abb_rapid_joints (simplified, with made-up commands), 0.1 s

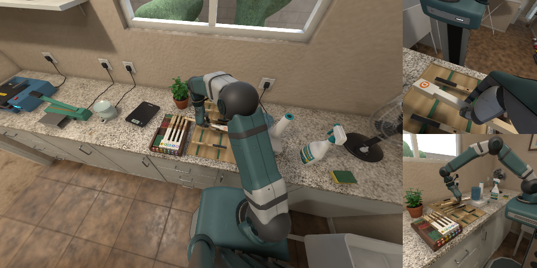R joints -33 43 80 81 -125, 493 233 144, 26 -42 -87, -91 19 -36, 1, tips 15 35 124, 16 57 126, 7 44 64. Torso joints 698. Base. Head 10 56. Camera 10 186 757, 55 10 -83, 17 -98 0
MoveAbsJ [-32.5,43.2,79.7,81.0,-125.5], v10, fine, tool0;
g_MoveTo 1.0;
Set_thumb [14.8,34.9,124.3];
Set_index [15.8,57.4,125.8];
Set_middle [6.8,44.4,63.5];
Set_torso [697.7];
Set_base [0.0,0.0,0.0];
Set_head [10.0,56.0];

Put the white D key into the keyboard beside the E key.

MoveAbsJ [-37.4,37.4,85.6,67.5,-111.2], v600, fine, tool0;
g_MoveTo 0.6;
Set_thumb [16.0,46.3,120.7];
Set_index [17.8,45.3,121.7];
Set_middle [6.7,44.3,63.3];
